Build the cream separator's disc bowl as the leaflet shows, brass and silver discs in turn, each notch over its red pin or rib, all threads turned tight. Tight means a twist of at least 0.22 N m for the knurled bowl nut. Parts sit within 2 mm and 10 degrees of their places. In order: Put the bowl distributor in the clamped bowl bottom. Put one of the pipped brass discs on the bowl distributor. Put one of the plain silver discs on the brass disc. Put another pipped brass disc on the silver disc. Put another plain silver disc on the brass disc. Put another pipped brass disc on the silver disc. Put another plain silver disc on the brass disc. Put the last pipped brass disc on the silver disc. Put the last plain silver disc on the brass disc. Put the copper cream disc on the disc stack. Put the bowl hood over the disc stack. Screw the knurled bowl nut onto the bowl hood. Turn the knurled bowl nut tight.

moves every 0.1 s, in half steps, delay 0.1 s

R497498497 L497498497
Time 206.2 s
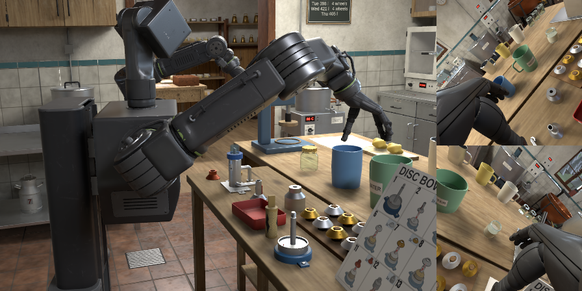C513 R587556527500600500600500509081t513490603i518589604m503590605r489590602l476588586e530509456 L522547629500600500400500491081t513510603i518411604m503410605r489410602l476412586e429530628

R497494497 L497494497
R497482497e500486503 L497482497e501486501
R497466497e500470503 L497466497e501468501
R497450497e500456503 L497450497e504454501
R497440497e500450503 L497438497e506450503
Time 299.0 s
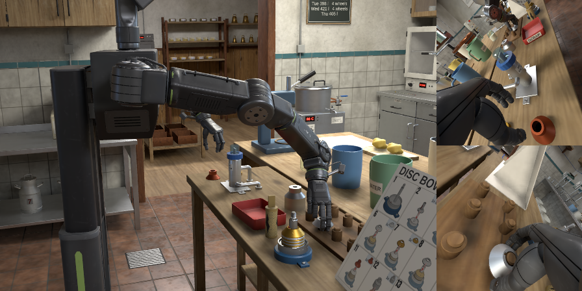C513 R570624557500600500493500400055t513506605i520573605m505573605r492534555l482533549e521537545 L492602694500600500422500563044t513489605i520432606m505432605r491466556l482467550e413517708

R499494497t500509500i499495500m500495500r500500498l501500498
R499484497r500500498l501500498
R497474497500490500500m500495499r500500498
R496468494500472500500i500496500r500500498l500500498
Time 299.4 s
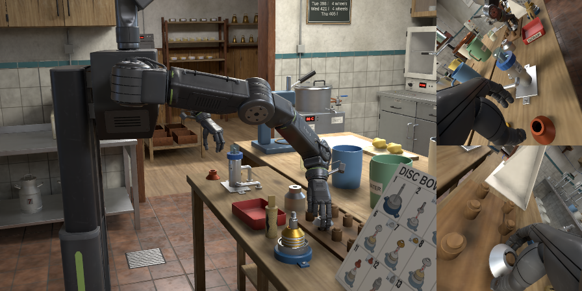C513 R570623557500600500494500400053t513506605i520572605m505572605r492534552l483533547e521536545 L492602694500600500422500563044t513489605i520432606m505432605r491466556l482467550e413517708

R491466490499454502500e513446454
R489464484499438502500r500500498l500500498e512442432
R484464480502428501500e511444417
R481466475502424501500e504450406
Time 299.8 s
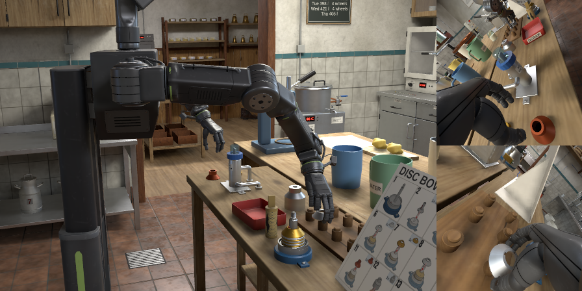C513 R569617555500600499521499402053t513506605i520572605m505572605r492533550l482533545e523527538 L492602695500600500422500563044t513489605i520432606m505432605r491466556l482467550e413517708

R477468473502424501500r500501498l500501499
R475470473502424501500e493456409
R474470470500424500500e486464403
R473470468500422500500e479480392
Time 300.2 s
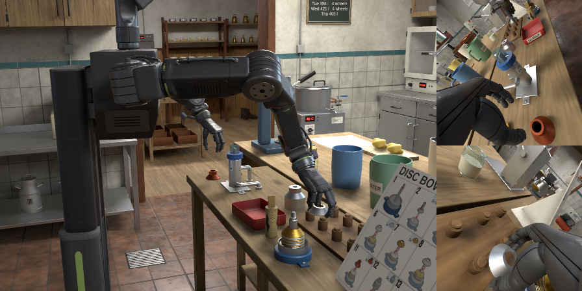C513 R566612551500600500561500421053t513506605i520572605m505572605r492534548l482534544e523518523 L492602694500600500422500563044t513489605i520432606m505432605r491466556l482467550e413517709

R473472468500422500500e471498380
R473472468502422501500r499501499l500501499e458512368
R473472468502424501500e448520366
R474472466502424501500e438526371
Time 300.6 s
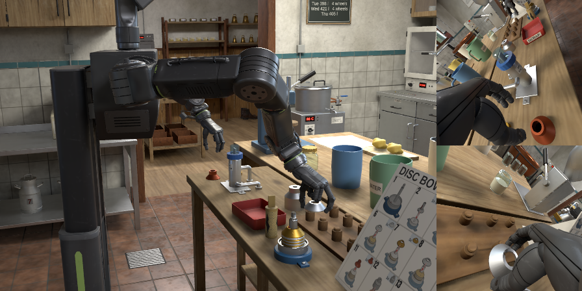C513 R562607546499600500590501456053t513506605i520572605m505572605r492535547l482535543e519516504 L492602694500600500422500563044t513489605i520432606m505432605r491466556l482467550e413517709

R474470466501424498500e429532379
R474472466501422498500e423530385
R475470466501422498500e422514404
R476472465500422500500e426504420
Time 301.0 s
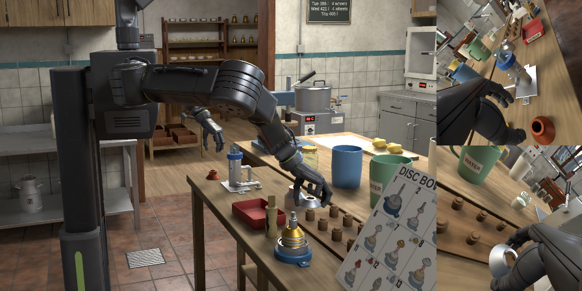C513 R557603541499600500600501499053t513506605i520572605m505572605r491535547l482535543e507521483 L492602694500600500422500563044t513489605i520432606m505432605r491466556l482467550e413517708

R476474465500422500500e431494435
R474476466502422501500e433496442
R472480465502422501500e436500451
R472482463502422501500e445504463
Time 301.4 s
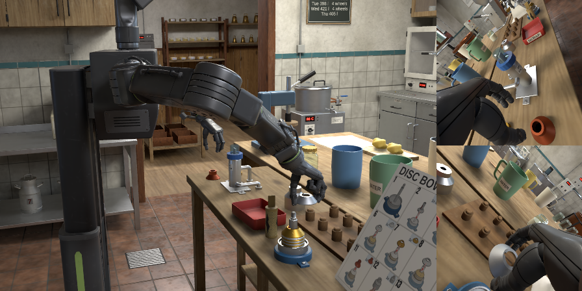C513 R553598535499600499590501544053t513506605i520572605m505572605r491535547l482535543e495521471 L492602694500600500422500563044t513489605i520432606m505432605r491466556l482467550e414517709

R472488463502422501500e455500470 Le500500500
R472492463503424499500
R474496464503424499500t502509500i499496500r500501500
R475500468503422499500
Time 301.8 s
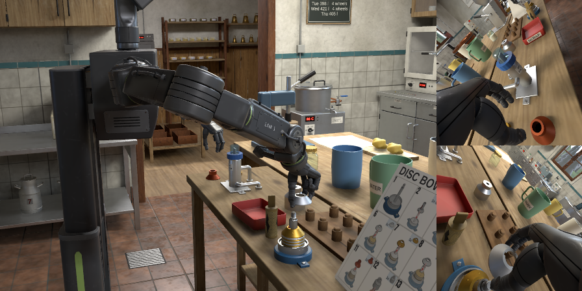C513 R548597529499600499563501578053t513506605i520572605m505572605r491535547l482535543e487521465 L492602694500600500422500563044t513489605i520432606m505432605r491466556l482467550e414517709

R475508473503420499500
R478516478502420501500
R483522482502420501500t499509500
R489528488500420500500
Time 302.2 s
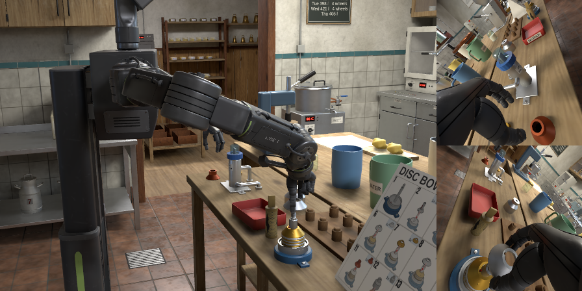C513 R545598525500600500522500597053t514506605i520572605m505572605r491536547l482535543e486524464 L492602694500600500422500563044t513489605i520432606m505432605r491466556l482467550e414517709

R492532493503426499500e546518532
R495532496503436499500
R496526499500454500500
R498514499500474500500
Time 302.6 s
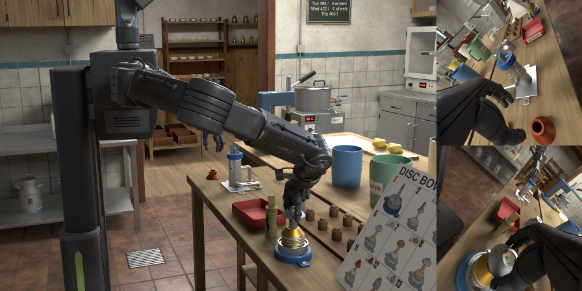C513 R544604523500600501481499598053t513506605i520572605m505572605r491536547l482535543e492528468 L492602694500600500422500563044t513489605i520432606m505432605r491466556l482467550e414517709

hold
hold
R496500499
hold
R498502499
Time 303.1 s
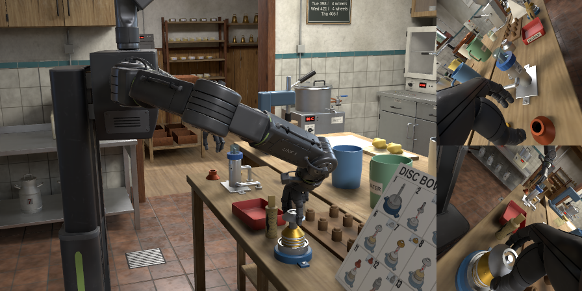C513 R544605523500600501474499597053t513506605i520572605m505572605r491536547l482535543e495529470 L492602694500600500422500563044t513489605i520432606m505432605r491466556l482467550e413517709

R498512499498500499500
R498522499
R498530499
R498534499
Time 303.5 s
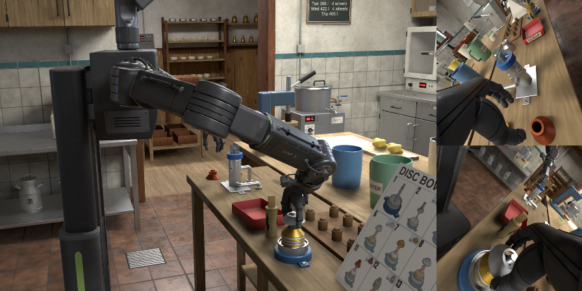C513 R544608523500600500474500596053t513506605i520572605m505572605r491536547l482535543e495529471 L492602694500600500422500563044t513489605i520432606m505432605r491466556l482467550e413517709

R498534499
R498532499
R499522497
R499510497500500500500
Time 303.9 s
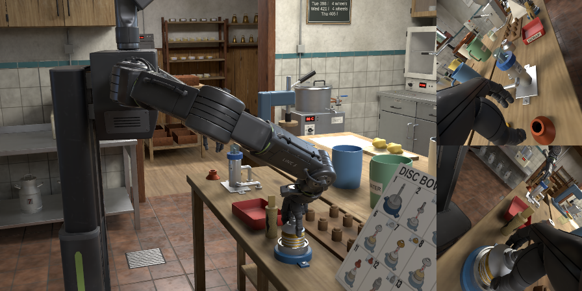C513 R544613523499600500474500596053t513506605i520572605m505572605r491536547l482535543e496532472 L492602694500600500422500563044t513489605i520432606m505432605r491466556l482467550e413517709

hold
hold
Rt500506500i500497500m500496500 L498512499500480500500
Rt500502500i500499500m500499500 L498528499500462500500
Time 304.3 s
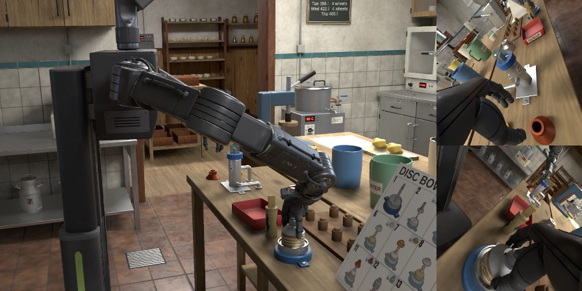C513 R544614523499600500474500596053t513506605i520572605m505572605r491536547l482535543e497533473 L492602694500600500422500562044t513489605i520432606m505432605r491466556l482467550e413517709

R498498499t500499500i500501500m500501500 L496534499500454500500
Rt500499500i500501500m500501500 L497534497500456500500
Rt500498500i500502500m500502500 L496530499502458501500
R498496499t500498500i500503500m500503500 L497530497500460500500
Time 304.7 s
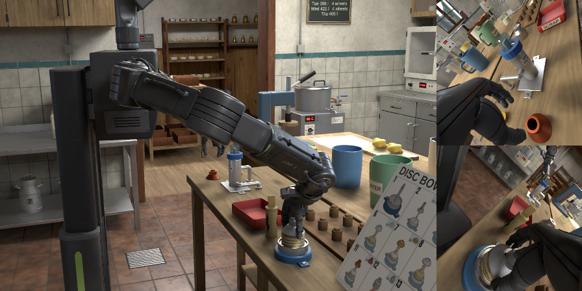C513 R544614523499600500474500596056t513505605i520574605m505574605r491536547l482535543e497533473 L492607695499600500409499541044t513489605i520432606m505432605r491466556l482467550e415516709

R498484499500506500500t500497500 L497528497498460499500
R498470499500512500500t500498500i500503500m500503500r500499502l500499501 L497530495498458499500
R498460499500516500500t500498500r500497503l500498504 L499530497501456498500
R497448497500522500500r500499505l500499503e481470481 L500530500501454498500
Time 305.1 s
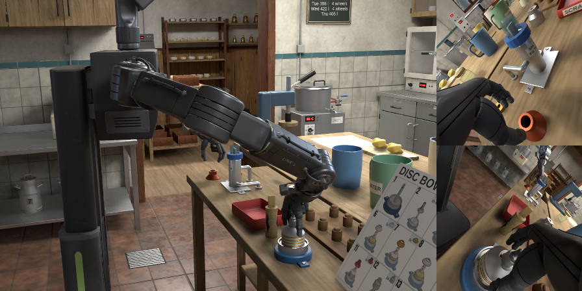C513 R544611523499600499478500597062t513502605i520577605m505577605r491535548l482535543e496532472 L491613694499600500402499518044t513489605i520432606m505432605r491466556l482467550e417516709

R500428494501532498500t500498500i500501500r500499503l501498504 L502532501501452498500e492544497
R508416482501542498500r500500502l501499504 L503530499501456498500e506530502
R520422460501546498500r500500502 L503520499
R529436438502548501500
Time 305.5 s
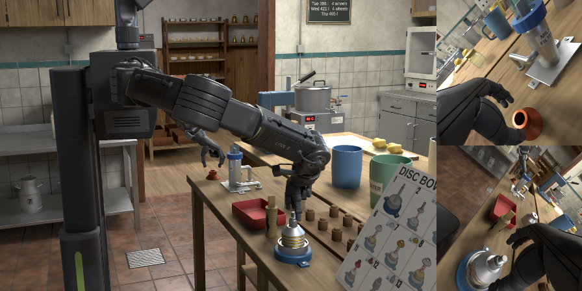C513 R545599522500600499497501600065t513500605i520578606m505578605r491534552l482532548e490526467 L492618694499600500400499492044t513489605i520432606m505432605r491466556l482467550e414524709

R538448420502550501500r500500502l500500501
R543456409500550500500r500500502
R547460404500550500500
R548462402500550500500
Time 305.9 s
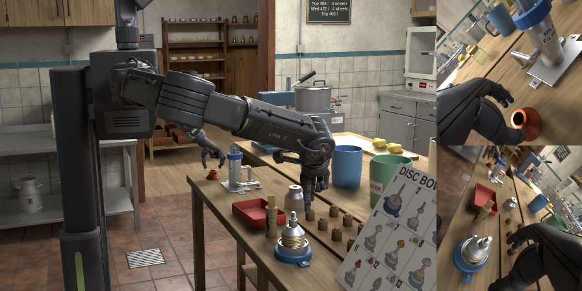C513 R551591509500600500525500597065t513500605i520578606m505578605r492534554l482532550e483523462 L492619694500600500401500489044t513489605i520432606m505432605r491466556l482467550e415525709

R548462402500550500500r500500501
R547462404498548499500
R545466412498544499500
R535472427498536499500
